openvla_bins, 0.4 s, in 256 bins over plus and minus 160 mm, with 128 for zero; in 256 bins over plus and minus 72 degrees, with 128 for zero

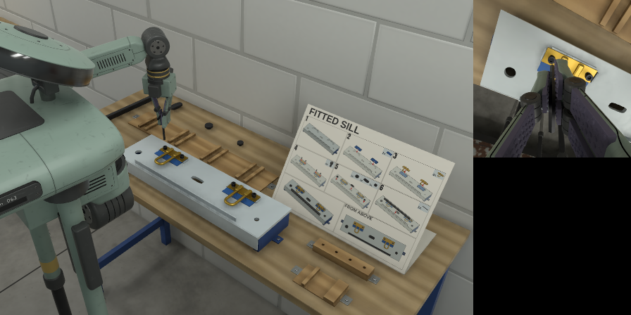R -221 -114 1531, 0 81 59, 97 15 -21, 5. Base. Camera 976, 1 -81 -59

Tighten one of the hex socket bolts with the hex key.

125 125 125 128 59 79 0 128 128 128
